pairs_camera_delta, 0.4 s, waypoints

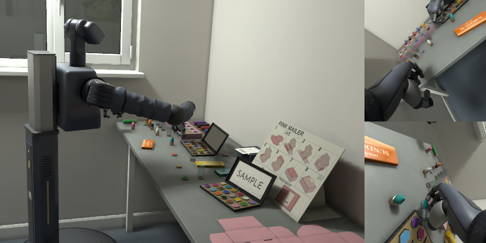R -14 80 2237, 15 88 45, -62 -26 74, 13, tips 17 26 106, 17 65 108, 7 43 70, -10 41 62, -21 39 57. L -399 -16 2337, -4 96 29, -97 3 -25, 22, tips 16 -21 106, 17 -72 108, 6 -43 74, -9 -40 66, -21 -39 59. Base. Camera 659, 6 -97 -24

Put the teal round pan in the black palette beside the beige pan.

R: position x=+94 y=+8 z=-28 rotation rx=-0.5 ry=+5.7 rz=+1.0 grip=-1 thumb thumb_x=+0 thumb_y=+1 thumb_z=+0 index index_x=+0 index_y=-2 index_z=-1 middle middle_x=+0 middle_y=+1 middle_z=+1 ring ring_x=+0 ring_y=+0 ring_z=+0 little little_x=+0 little_y=+0 little_z=+1 | L: position x=+0 y=+0 z=+0 thumb thumb_x=+0 thumb_y=+0 thumb_z=+0 index index_x=+0 index_y=+0 index_z=+0 middle middle_x=+0 middle_y=+0 middle_z=+0 ring ring_x=+0 ring_y=+0 ring_z=+0 little little_x=-1 little_y=+0 little_z=-1
